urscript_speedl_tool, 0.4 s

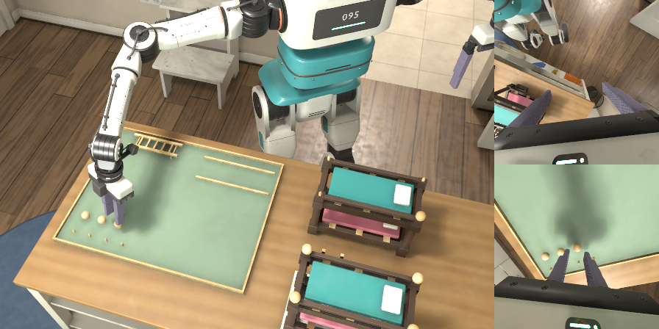R -368 1170 710, -12 98 -13, 74 0 -68, 36. L 614 901 976, 0 100 0, 95 0 31, 128. Base. Camera 1235, 0 80 60, 100 0 0

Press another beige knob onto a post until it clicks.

speedl(in_tool([0.016, -0.001, 0.082, 0.00, 0.00, 0.00]), a=5) # right
rq_move(184) # right
speedl(in_tool([0.000, 0.000, 0.000, 0.00, 0.00, 0.00]), a=5) # left
rq_move(0) # left
set_base([0.000, 0.000, 0.000])
